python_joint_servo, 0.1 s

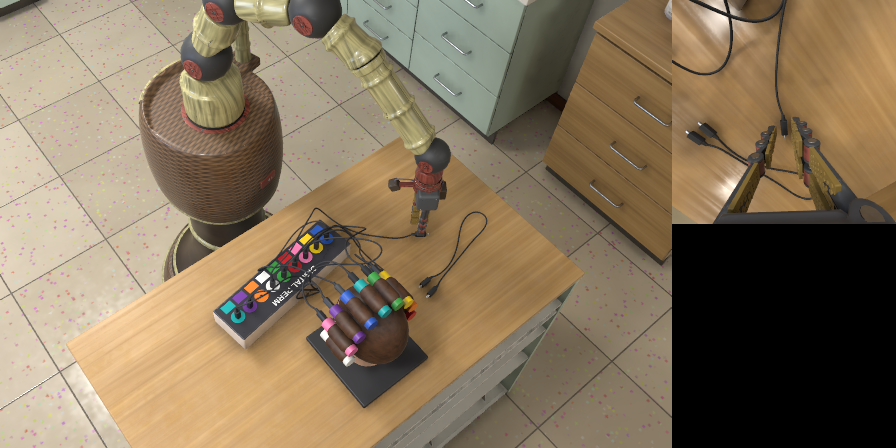R joints -7 23 42 73 0 40 -30, 653 74 901, 2 0 -100, -59 81 -1, 24. Torso joints 265. Base. Camera 1041 -910 2437, -31 46 -83, 81 58 2
arm.servo_j([-0.115, 0.400, 0.727, 1.279, 0.004, 0.707, -0.518])
arm.gripper.move(0.024)
torso.move(0.265)
base.move(0.000, 0.000, 0.000)

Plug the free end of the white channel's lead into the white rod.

arm.servo_j([-0.113, 0.409, 0.732, 1.278, 0.004, 0.695, -0.537])
